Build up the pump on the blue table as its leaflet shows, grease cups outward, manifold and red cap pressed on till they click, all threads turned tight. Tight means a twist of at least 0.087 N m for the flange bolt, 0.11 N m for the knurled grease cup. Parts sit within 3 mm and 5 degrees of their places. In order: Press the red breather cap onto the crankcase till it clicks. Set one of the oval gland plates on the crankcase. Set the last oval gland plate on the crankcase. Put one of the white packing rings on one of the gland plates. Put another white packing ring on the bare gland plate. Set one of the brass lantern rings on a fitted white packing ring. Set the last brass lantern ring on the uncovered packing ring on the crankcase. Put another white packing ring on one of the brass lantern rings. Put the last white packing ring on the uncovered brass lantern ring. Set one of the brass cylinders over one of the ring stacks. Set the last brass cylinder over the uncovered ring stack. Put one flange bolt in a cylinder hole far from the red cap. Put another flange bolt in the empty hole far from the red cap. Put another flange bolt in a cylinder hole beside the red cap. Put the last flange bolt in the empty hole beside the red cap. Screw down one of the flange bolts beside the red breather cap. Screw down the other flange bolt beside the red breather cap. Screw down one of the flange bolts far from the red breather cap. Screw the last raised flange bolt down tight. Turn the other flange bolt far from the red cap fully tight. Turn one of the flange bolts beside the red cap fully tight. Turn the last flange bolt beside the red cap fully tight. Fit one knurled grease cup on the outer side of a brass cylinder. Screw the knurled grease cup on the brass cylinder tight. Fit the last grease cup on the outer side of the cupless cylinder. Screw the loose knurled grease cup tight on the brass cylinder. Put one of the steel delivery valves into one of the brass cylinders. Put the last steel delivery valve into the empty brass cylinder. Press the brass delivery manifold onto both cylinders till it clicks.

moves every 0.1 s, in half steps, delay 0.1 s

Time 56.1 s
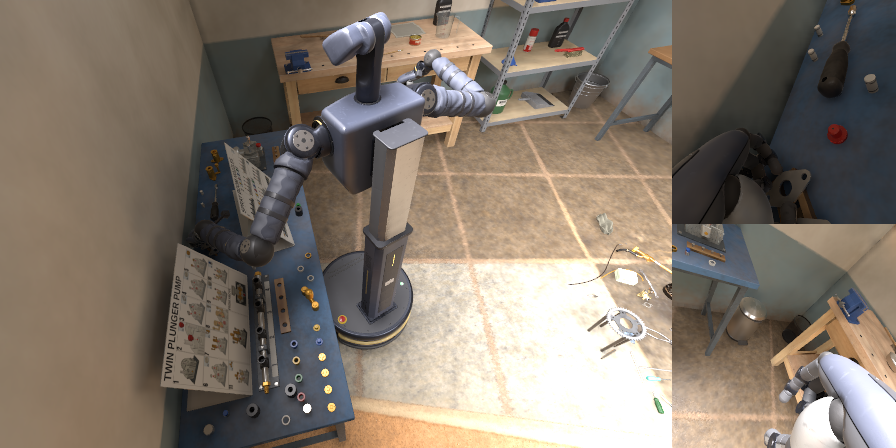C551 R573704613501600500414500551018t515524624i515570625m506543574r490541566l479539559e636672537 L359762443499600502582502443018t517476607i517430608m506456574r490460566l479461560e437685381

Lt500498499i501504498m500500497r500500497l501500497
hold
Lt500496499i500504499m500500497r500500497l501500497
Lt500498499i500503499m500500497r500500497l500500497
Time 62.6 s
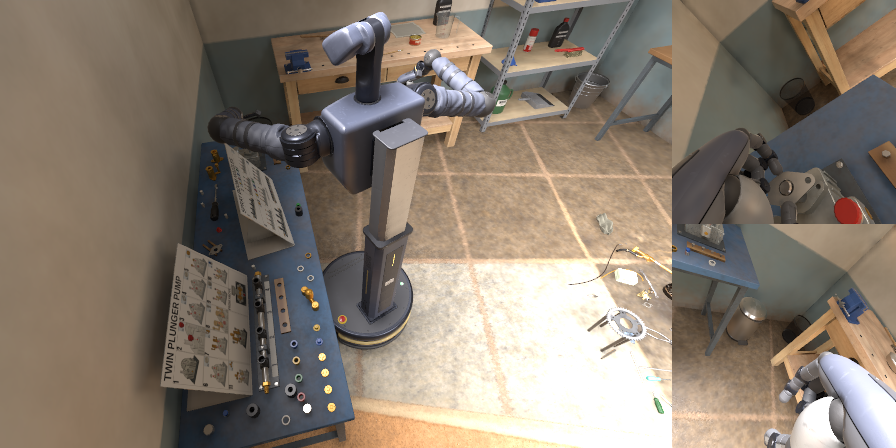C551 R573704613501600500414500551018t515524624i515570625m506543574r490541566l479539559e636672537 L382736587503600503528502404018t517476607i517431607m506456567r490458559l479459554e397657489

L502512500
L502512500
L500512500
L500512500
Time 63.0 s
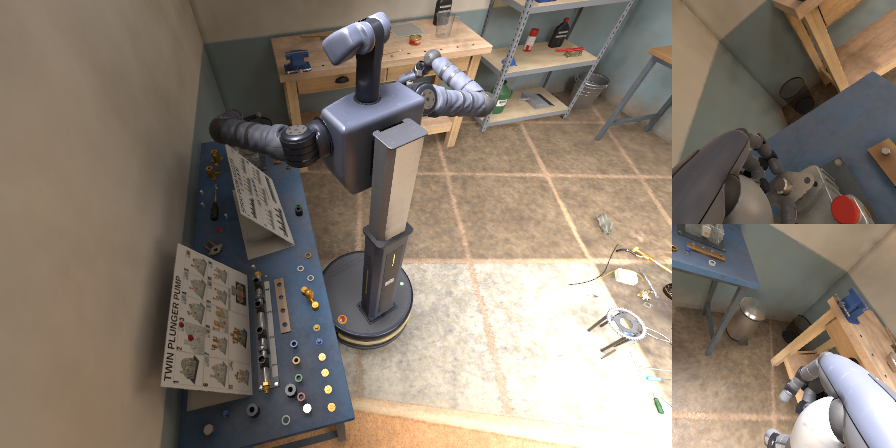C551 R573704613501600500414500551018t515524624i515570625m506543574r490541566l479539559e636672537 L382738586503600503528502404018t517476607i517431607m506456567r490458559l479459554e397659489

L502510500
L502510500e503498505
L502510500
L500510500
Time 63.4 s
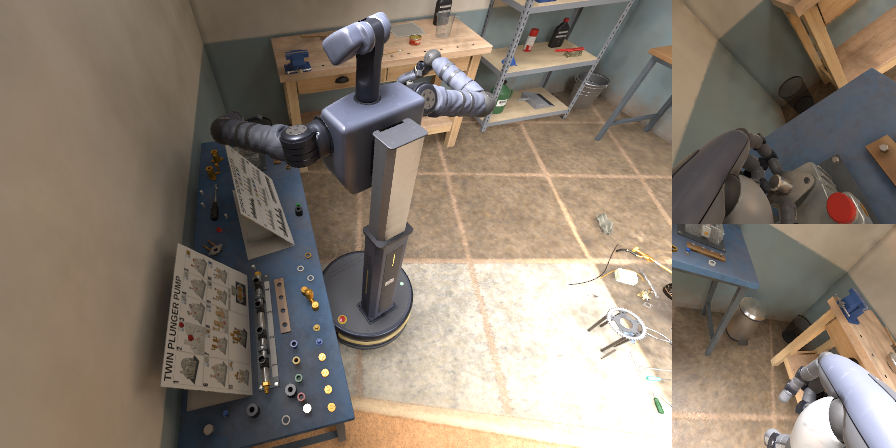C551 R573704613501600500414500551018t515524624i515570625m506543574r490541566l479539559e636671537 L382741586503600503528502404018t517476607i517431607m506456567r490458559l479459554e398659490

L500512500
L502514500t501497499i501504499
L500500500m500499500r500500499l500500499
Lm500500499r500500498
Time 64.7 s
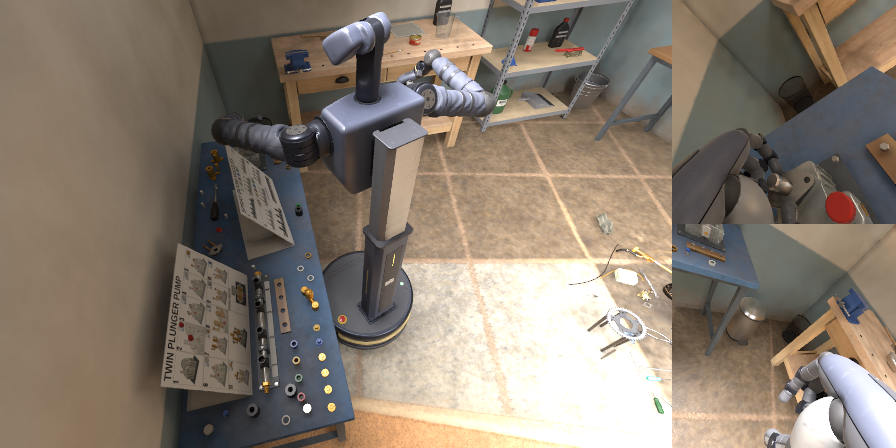C551 R573704613501600500414500551018t515524624i515570625m506543574r490541566l479539559e636671537 L382741586503600503528503404018t518476607i517431608m506456564r490457558l478459552e398661490

L504514499500500500500t500495498r500500499l501500499
L502500500i501506498m500499500l501499499
hold
Lm500500499r500499499l500499499
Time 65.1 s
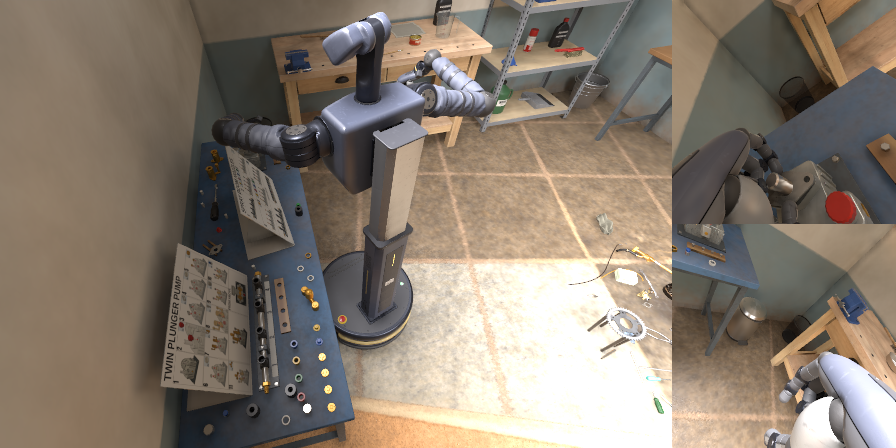C551 R573704613501600500414500551018t515524624i515570625m506543574r490541566l479539559e636672537 L382741586503600504528503404018t518476607i517431608m506455564r490458557l479459552e398661490

hold
hold
hold
L502500500t500497499i500503499
Lt500499500i500501500
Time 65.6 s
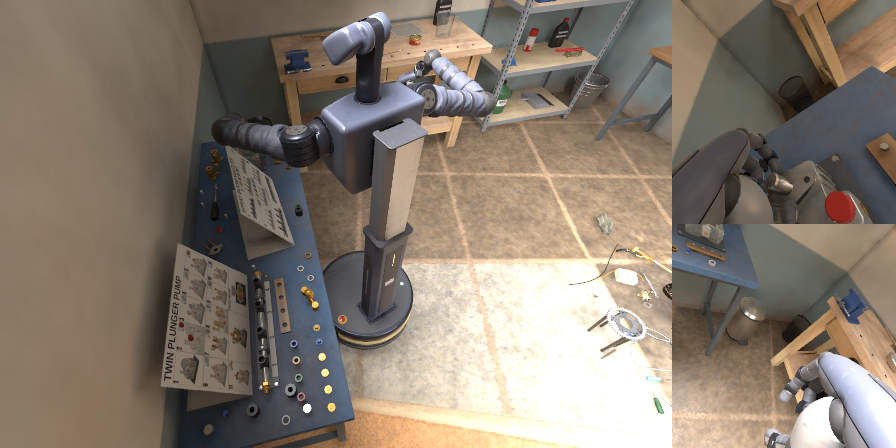C551 R573704613501600500414500551018t515524624i515570625m506543574r490541566l479539559e636672537 L382742586503600503528503404018t518476607i517431608m506455563r490457556l478458551e398660490

Lt500502500i500499500
Lt500503500i500497500
Lt500504500i500496500
hold
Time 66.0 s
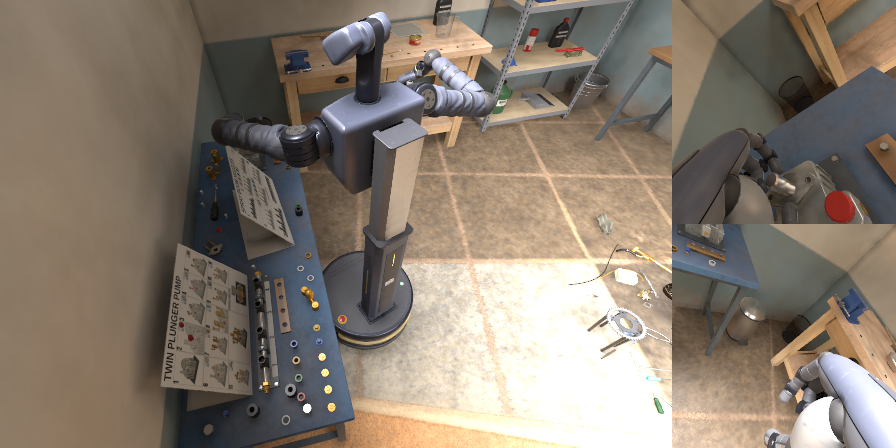C551 R573704613501600500414500551018t515524624i515570625m506543574r490541566l479539559e636672537 L382742586503600503528503404022t518479607i517428608m506455563r490457556l478458551e398660490

hold
hold
L502492500
L502476500
L500460500i500499500m500500501r500500501l500500501
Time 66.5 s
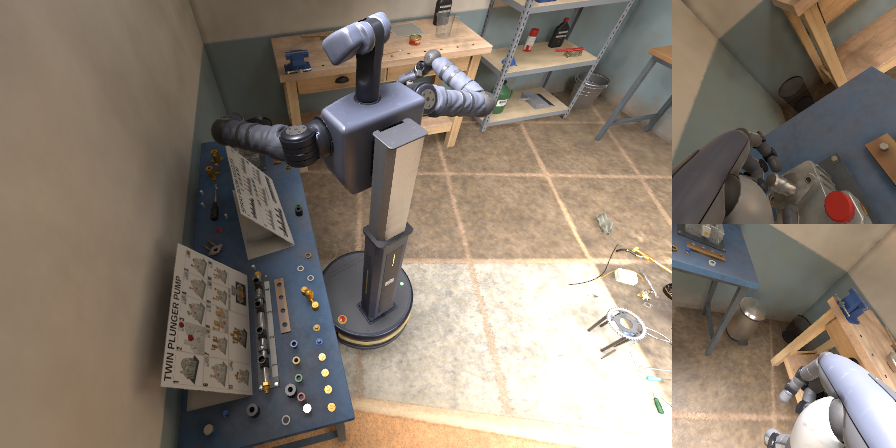C551 R573704613501600500414500551018t515524624i515570625m506543574r490541566l479539559e636672537 L382741586503600503528502404024t518480607i517427608m506455563r490457556l478458551e397659489

L498452500t499500500m500501505r500500503l500500503
L500456500m500502507r500502506l501502505
L498464500m500502508r500501503l500501503
L500478500m500500506r500503504l501503504
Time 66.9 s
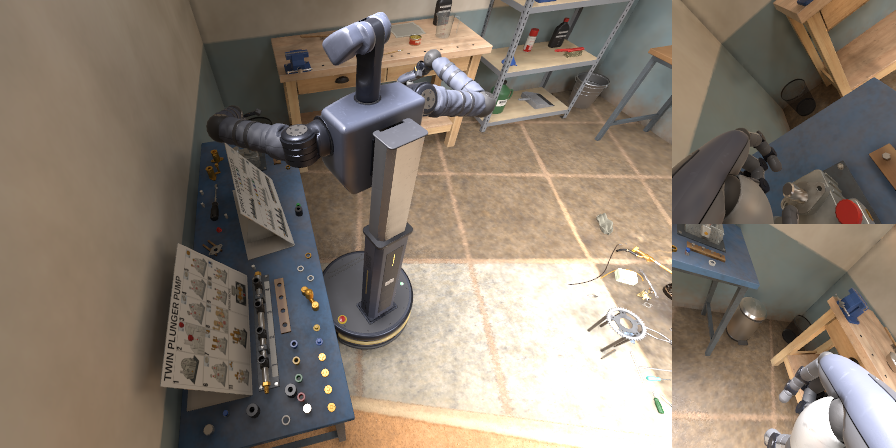C551 R573704613501600500414500551018t515524624i515570625m506543574r490541566l479539559e636672537 L382732586502600504528503404024t517480607i517426608m506457569r490458561l479459555e396654487

L500490500i500500499r500502504
Lm500499502l501501503
Lm500500501
Lr500499501
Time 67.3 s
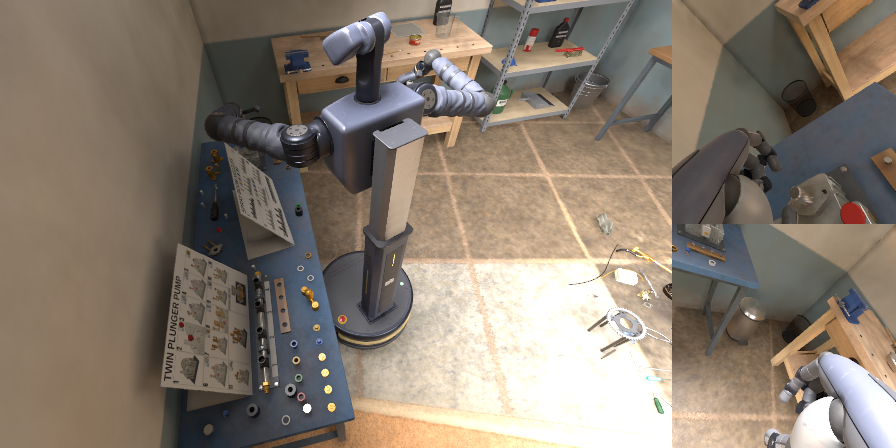C551 R573704613501600500414500551018t515524624i515570625m506543574r490541566l479539559e636672537 L382729586502600503528503404024t517480607i517426607m506456574r490460565l479461559e395654487

L500510500501504496500l500500501
L498528500503510485500
L496544501504516479500
L494556501504516481500
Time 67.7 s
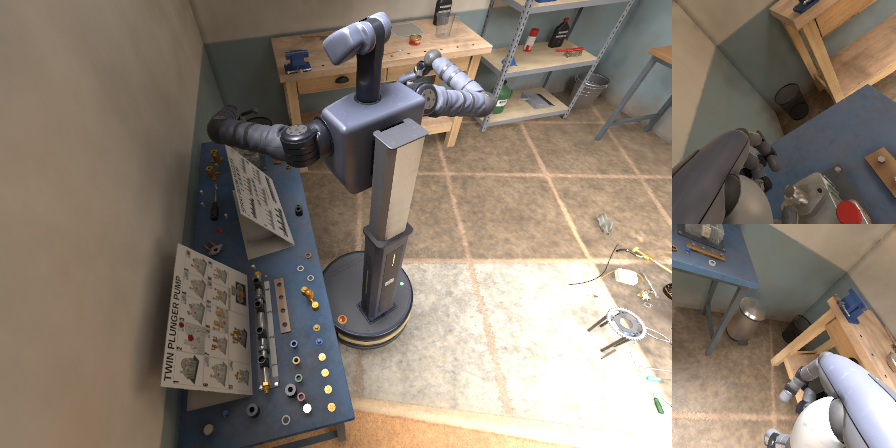C551 R573704613500600500414500551018t515524624i515570625m506543574r490541566l479539559e636672537 L382734587512599504522502402024t517480607i517426607m506456574r491460566l479461559e397661487

L496556501503512485500
L500544498
L502526498
hold
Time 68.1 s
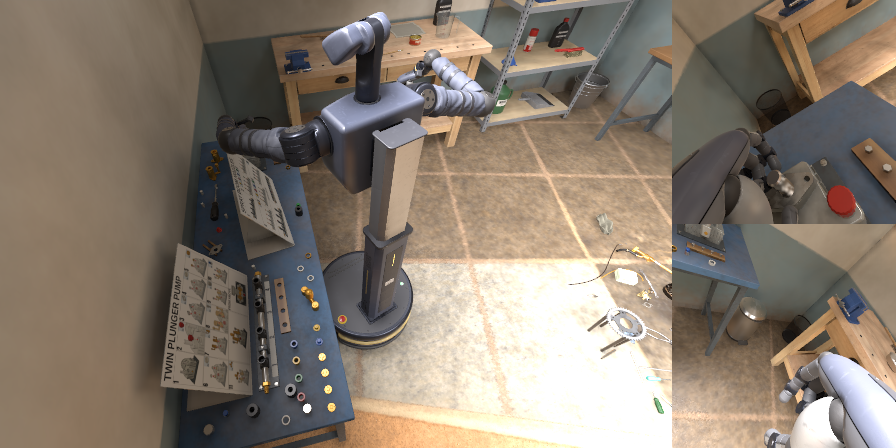C551 R573704613501600500414500551018t515524624i515570625m506543574r490541566l479539559e636672537 L382744587519598505517502401024t517480607i517426607m506456574r491460566l479461560e401671490

hold
L498500500
hold
hold
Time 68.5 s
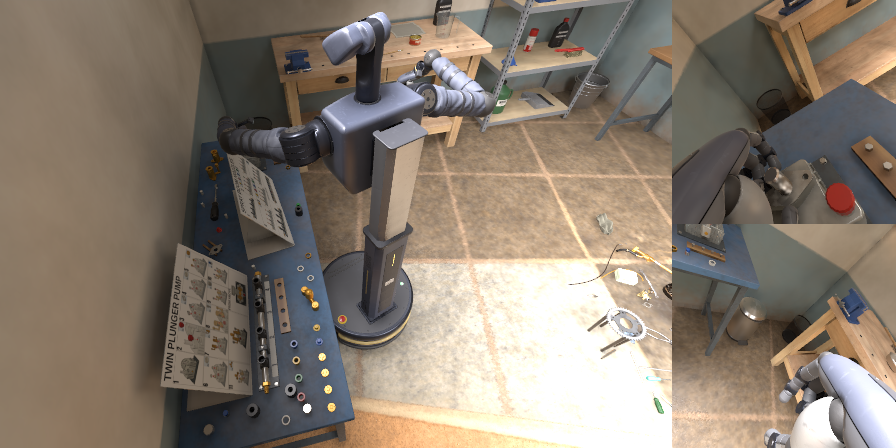C551 R573704613501600500414500551018t515524624i515570625m506543574r490541566l479539559e636672537 L382744587518598505517502401024t517480607i517426607m506456574r491460566l479461560e402671490

Lt500494499i500505500
hold
Lt500495500
Lt500501500i500505500
Li500502500
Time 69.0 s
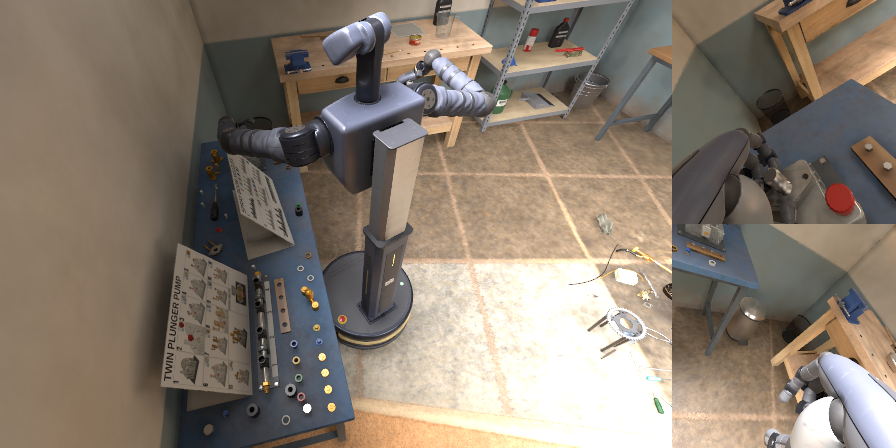C551 R573704613501600500414500551018t515524624i515570625m506543574r490541566l479539559e636672537 L382744587518598505517502401018t517476607i517430608m506456574r491460566l479461560e402671490

Lt500499499i500503499m500500497r500500497l500500498
Li500501499
Lt500496499i500503499m500500497l501500497
Lm500500497r499500497
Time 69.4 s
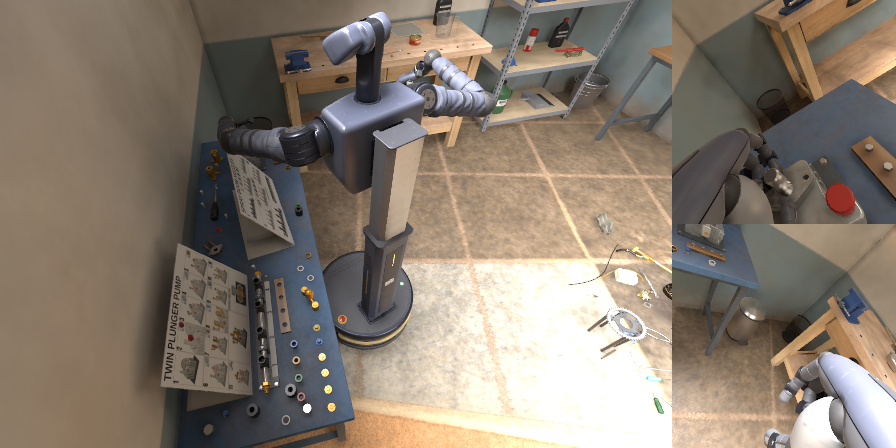C551 R573704613501600500414500551018t515524624i515570625m506543574r490541566l479539559e636672537 L382744587518598505517502401018t517476606i517431608m506456571r491460563l479461558e402671490

Li501504499m500500497l501500497
Lm500500497r500500497
L500500500500498500500m500500497r500499498l500499498
L502500500500494500500
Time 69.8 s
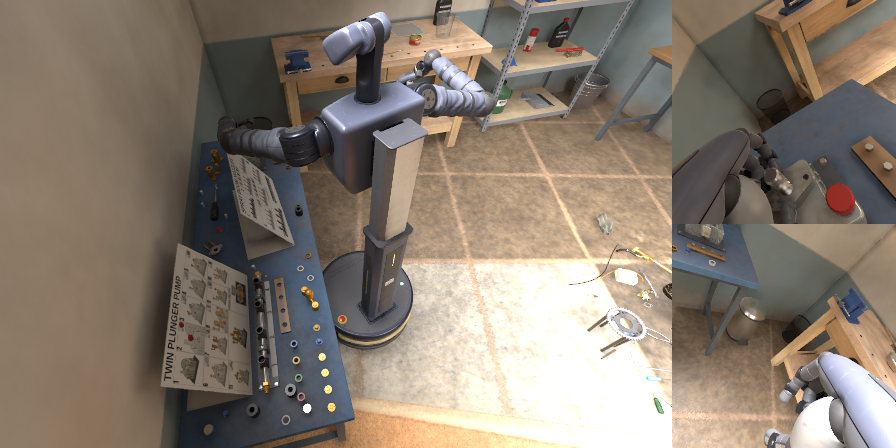C551 R573704613501600500414500551018t515524624i515570625m506543574r490541566l479539559e636672537 L382744587518598505517502401018t517476607i517431608m506456568r490460560l479461555e401671490

L502500500500492500500
hold
hold
L500500500500494500500e496488499
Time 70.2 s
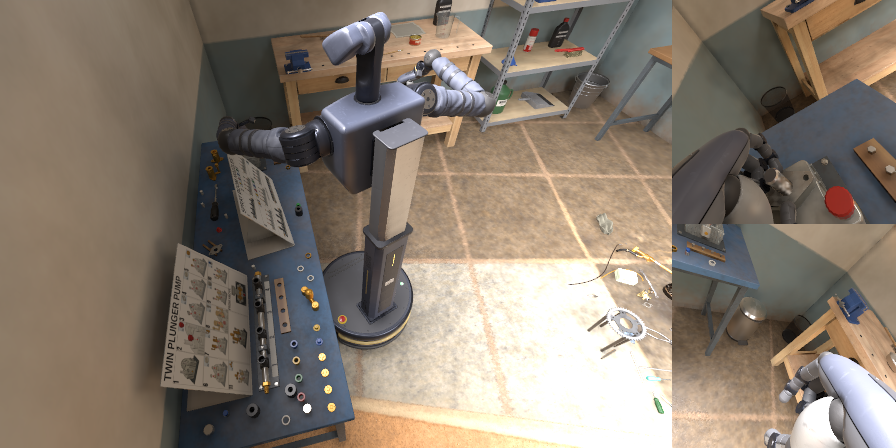C551 R573704613501600500414500551018t515524624i515570625m506543574r490541566l479539559e636672537 L382744587518598506521502402018t516476606i517431608m506456566r490459559l479460554e401670489

L500500500500490500500
L500500500500492500500
hold
hold
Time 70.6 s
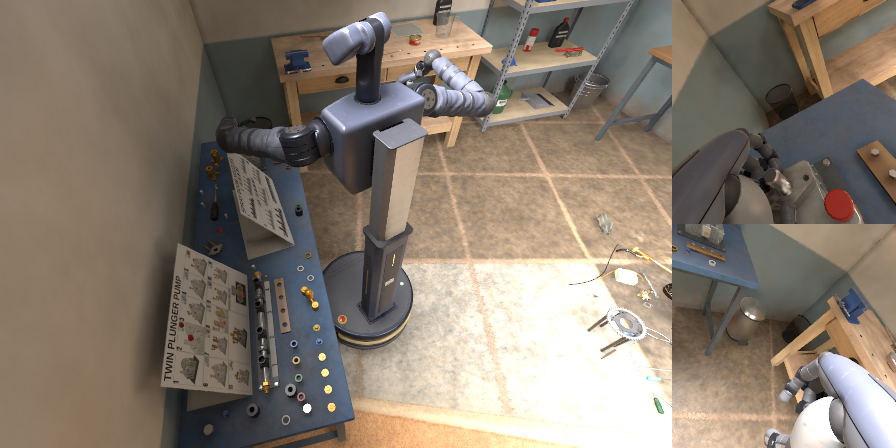C551 R573704613501600500414500551018t515524624i515570625m506543574r490541566l479539559e636672537 L382744587518598507526502403018t516476606i517431608m506456566r490459559l479460554e400668489

Lt501498499i500503499l500499500
Lt500499500i500501500l500499500
Lt500501500i500499500l500501500
Lt499502500i500498500l500501500
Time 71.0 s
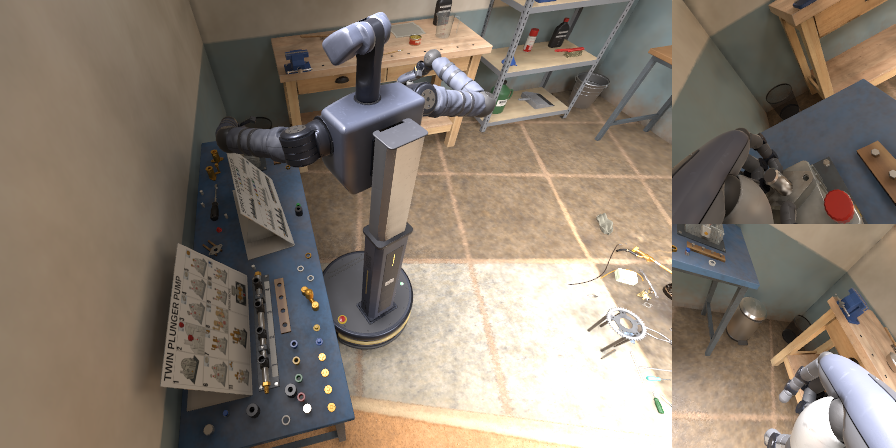C551 R573704613501600500414500551018t515524624i515570625m506543574r490541566l479539559e636672537 L382744587518598507526502403018t516476607i517431608m506456566r490459559l478460554e400668489

Lt500504500i500496500
Lt500503500m500500503r500500502l501500502
Lm500500506r500500503
Li499499500m500500506r500500504l500500502
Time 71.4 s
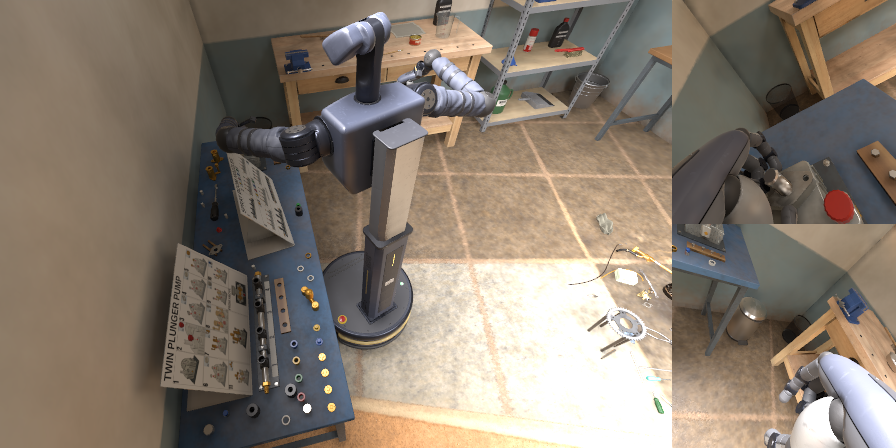C551 R573704613501600500414500551018t515524624i515570625m506543574r490541566l479539559e636672537 L382744587518598507526502403023t516480607i517427608m506456569r490459561l479460555e400668489

L500496500m500500505l500500502
L500482500r500500502
L500464498r500500502l500500502
L500454498
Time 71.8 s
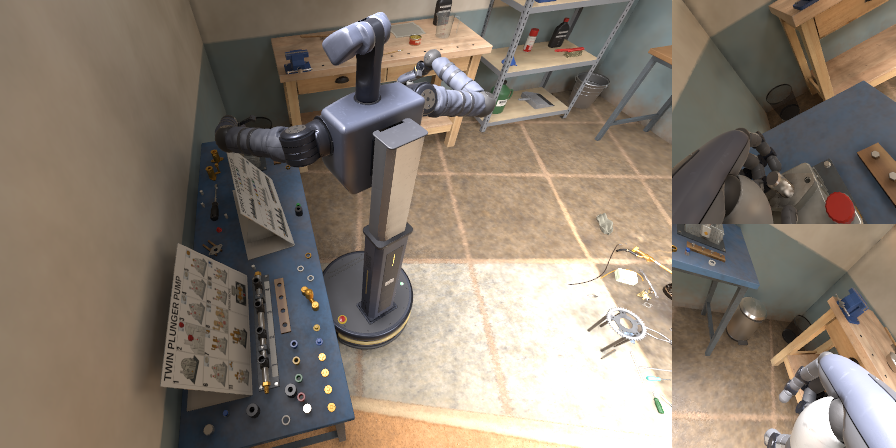C551 R573704613501600500414500551018t515524624i515570625m506543574r490541566l479539559e636672537 L382740587518598507526502403024t516480606i516426608m506456574r490459564l478461558e398666488

L500454498l500500502
L502462500r500501501
L500472500
L500486500
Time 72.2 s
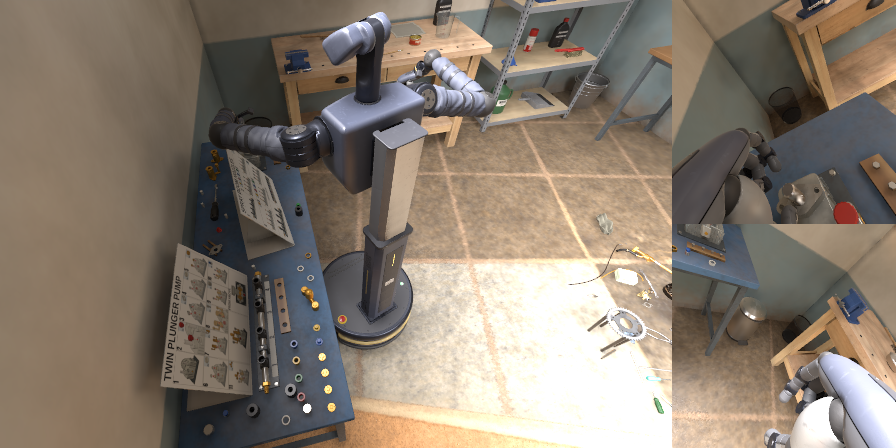C551 R573704613501600500414500551018t515524624i515570625m506543574r490541566l479539559e636672537 L382732587518598507526502403024t516480606i516426608m506456574r490460566l478461559e396661486

hold
hold
L502480500t500499500i500501500
L502456500e491466496
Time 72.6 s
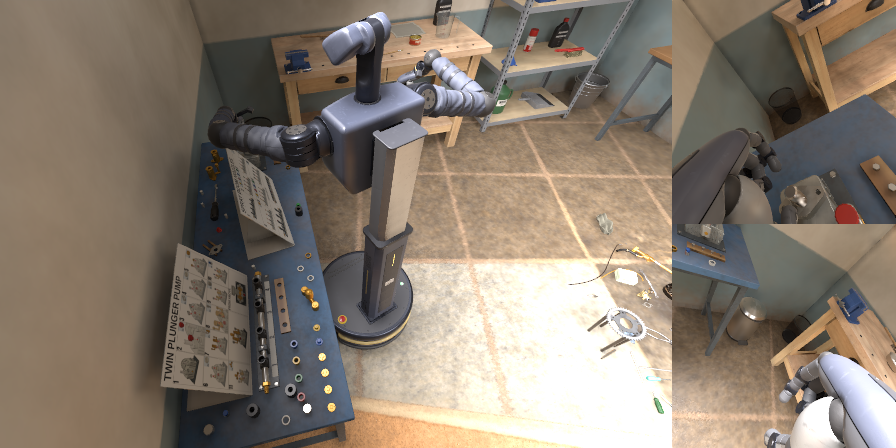C551 R573704613501600500414500551018t515524624i515570625m506543574r490541566l479539559e636672537 L382730587518598507526502403023t516480606i516427608m506456574r490460566l478461559e396660486

L500426500
L500402500
L499384496
L500378488500498500500
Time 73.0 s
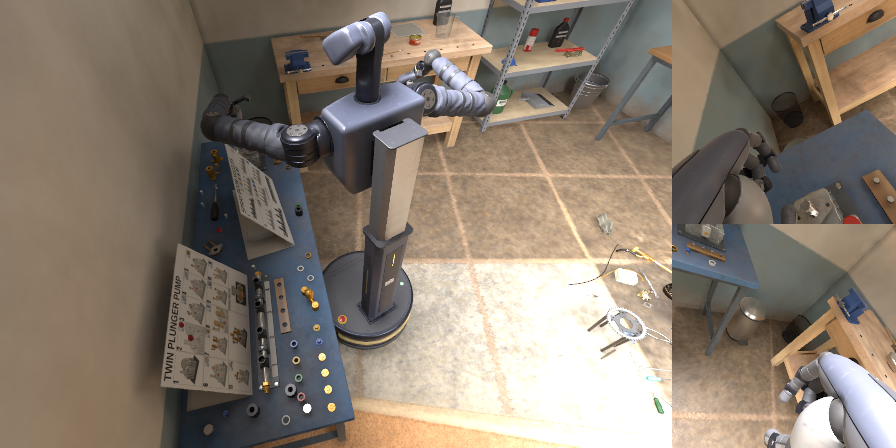C551 R573704613501600500414500551018t515524624i515570625m506543574r490541566l479539559e636671537 L382711586518598507526502403022t516479606i516427608m506456574r490460566l478461559e393649483

L497384466500496500500e482432453
L494396442500494500500
L492424412500488500500
L491452389498486500500
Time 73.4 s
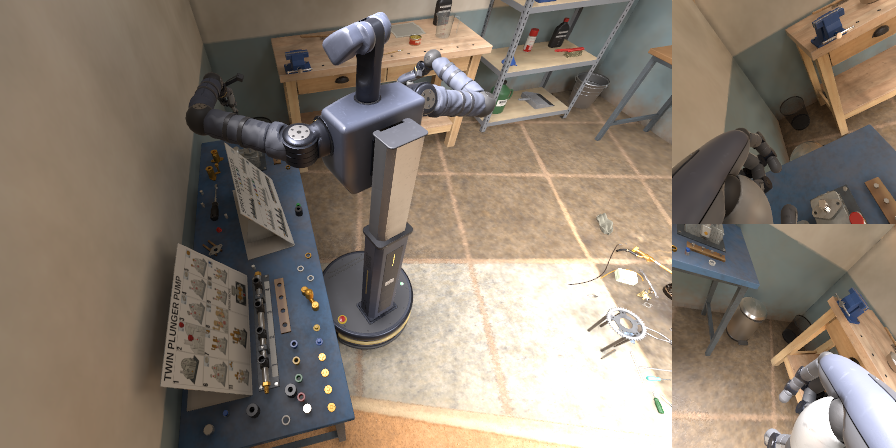C551 R573704613500600500414500551018t515524624i515570625m506543574r490541566l479539559e636672537 L381689575516598508531503405022t516479606i516427608m506456574r490460566l478461559e388636468

L489476376498486498500
L488492374498484498500e491496375
L488500374498484500500e500506371
L488502374498484500500e509516374
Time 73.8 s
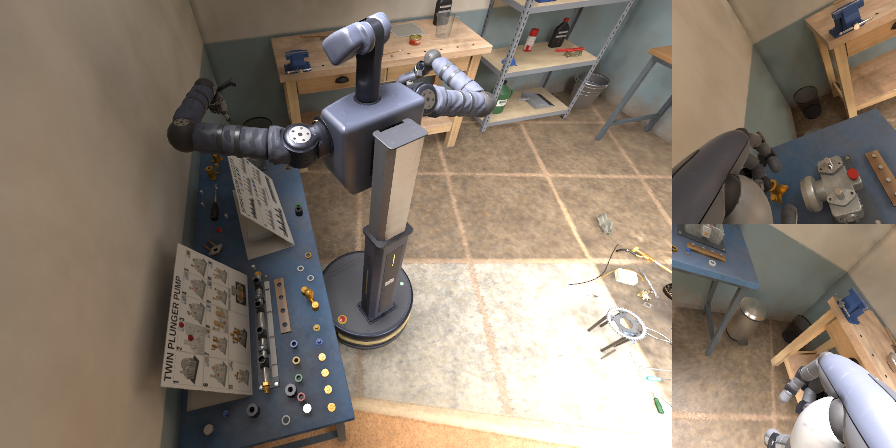C551 R573704613501600500414500551018t515524624i515570625m506543574r490541566l479539559e636672537 L378686549515598510542503409022t516479606i516427608m506456574r490460566l478461559e386635441

L490504371498484500500
L490502371498484500500
L488502372498484500500
L486504374498484500500
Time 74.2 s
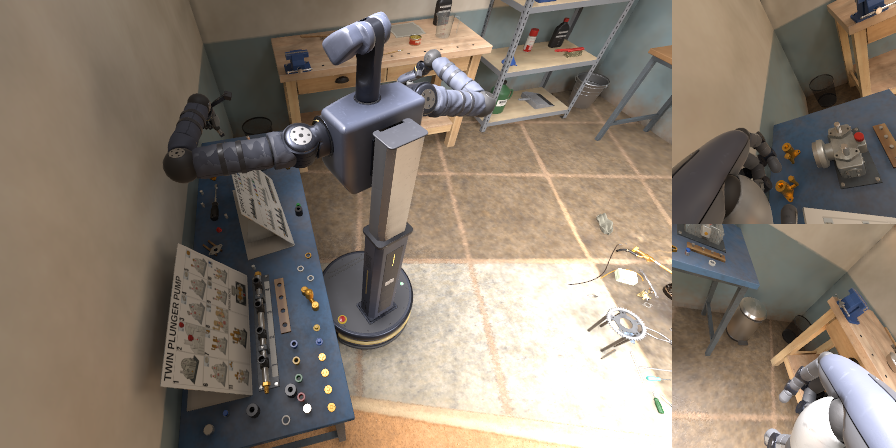C551 R573704613501600500414500551018t515524624i515570625m506543574r490541566l479539559e636671537 L376686522513599512553503415022t516479606i516427608m506456574r490460566l478461559e391643415

L488512374498484500500
L489520376498484500500
L491530375498482498500e574554411
L489540380496480501500e581554416
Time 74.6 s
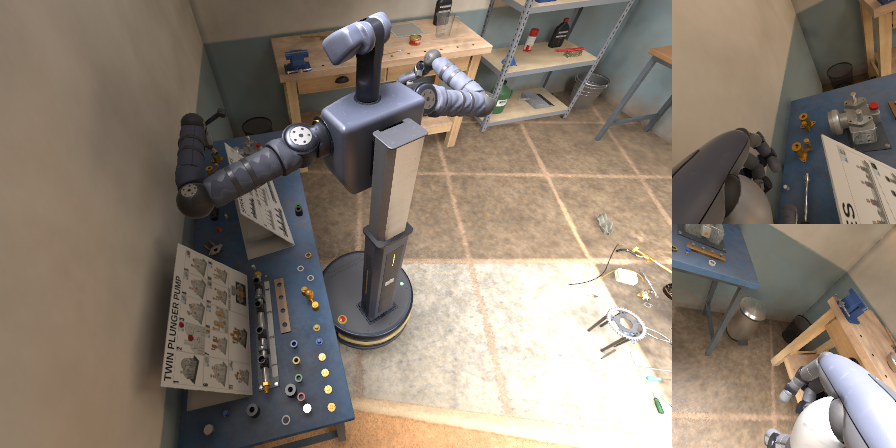C551 R573704613500600500414500551018t515524624i515570625m506543574r490541566l479539559e636671537 L374690495511599513564503423022t516479606i516427608m506456574r490460566l478461559e405654393

L491552386498480500500e587546425
L491560389498480500500e590536432
L494566393498478500500e590530443
L495572395496478501500e588524451
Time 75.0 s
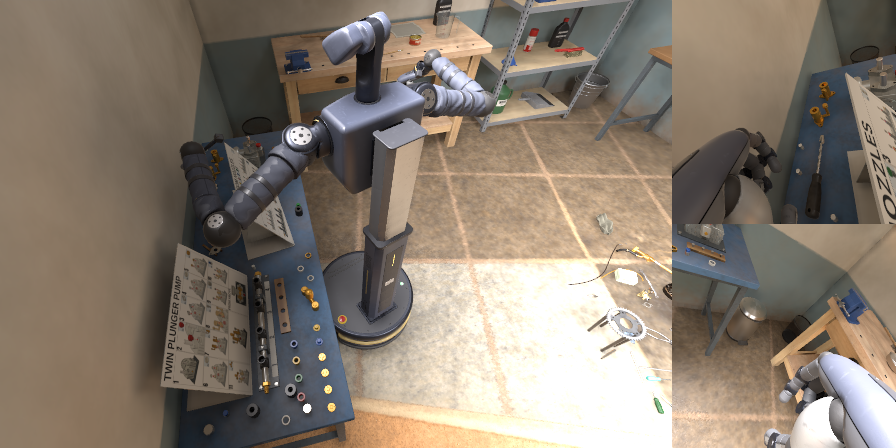C551 R573704613501600500414500551018t515524624i515570625m506543574r490541566l479539559e636672537 L372702472508599513575503434022t516479606i516427608m506456574r490460566l478461559e424662379

L493574397498478500500e588522459
L494574399498478500500e583522469
L494580403498480500500e572506473
L496586409498482500500e548468476
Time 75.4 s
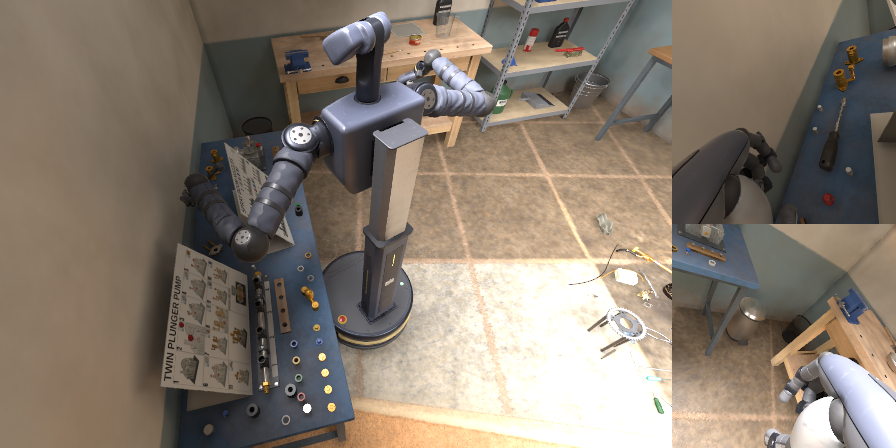C551 R573704613501600500414500551018t515524624i515570625m506543574r490541566l479539559e636672537 L370718450506599513584502446022t516479606i516427608m506456574r490460566l478461559e442666371

L494590422498484500500e519446482
L495594438498486500500e493452493
L496592462e480480502
L498584482500496500500e483516508
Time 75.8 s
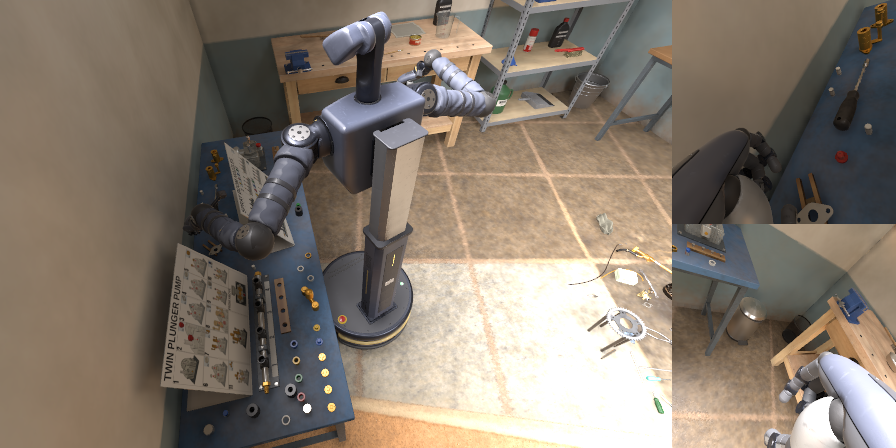C551 R573704613501600500414500551018t515524624i515570625m506543574r490541566l479539559e636671537 L370738437505599513589502454022t516479606i516427608m506456574r490460566l478461559e442658369

L501572494e492538510
L502558500e496538509
L500542502e495526507
L500528502e497522507
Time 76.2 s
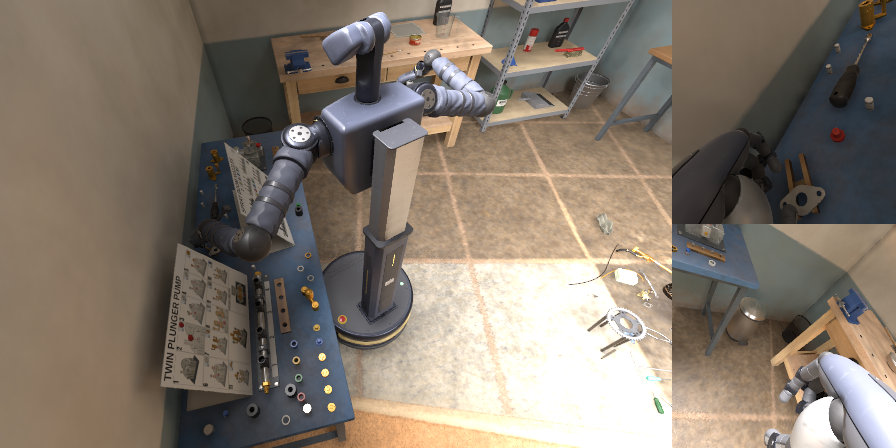C551 R573704613501600500414500551018t515524624i515570625m506543574r490541566l479539559e636672537 L370751436505599513589502455022t516479606i516427608m506456574r490460566l478461559e440664371

L500514500e502510502
Le504504499
hold
hold
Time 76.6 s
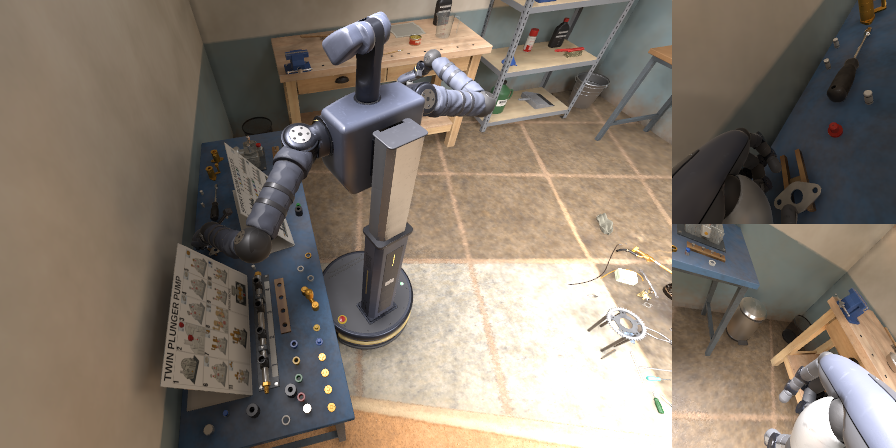C551 R573704613501600500414500551018t515524624i515570625m506543574r490541566l479539559e636672537 L370753436505599513589502455022t516479606i516427608m506456574r490460566l478461559e440666372

L498514500498500502500
L496528499
L496536499
L498536498
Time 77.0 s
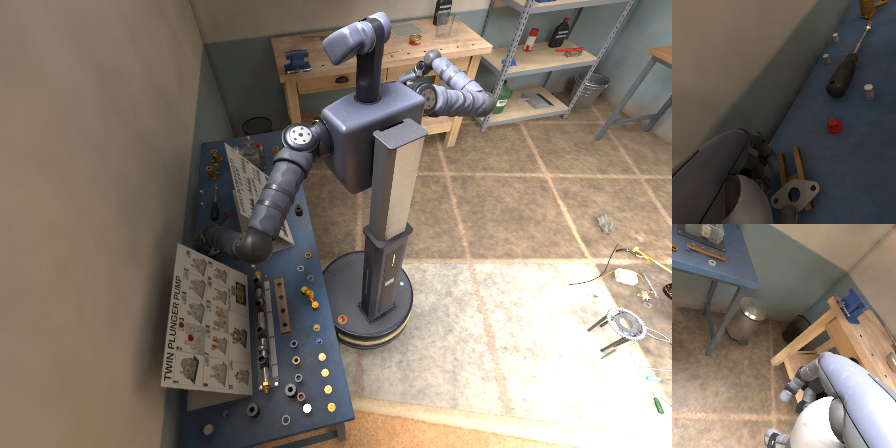C551 R573704613501600500414500551018t515524624i515570625m506543574r490541566l479539559e636671537 L369758436504599512589502455022t516479606i516427608m506456574r490460566l478461559e440669373

L500530498
L500520500
L500510500
hold
